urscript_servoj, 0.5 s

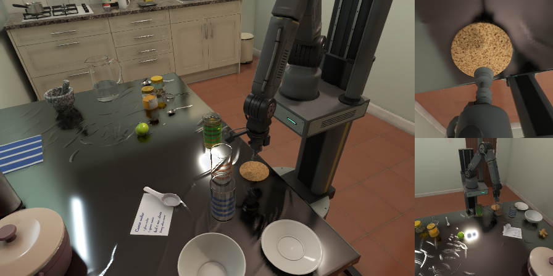R joints -34 34 -5 123 7 23 23, 395 187 55, 0 0 -100, 0 -100 0, 40. Torso joints 466. Base. Camera 809 721 632, -34 -73 -59, -90 44 -4
servoj([-0.5902, 0.5903, -0.0884, 2.1536, 0.1201, 0.4040, 0.4066])
rq_move(0)
set_torso([0.466])
set_base([0.000, 0.000, 0.0000])

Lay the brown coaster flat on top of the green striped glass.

servoj([-0.5856, 0.6015, -0.0834, 2.1524, 0.1236, 0.3916, 0.4024])
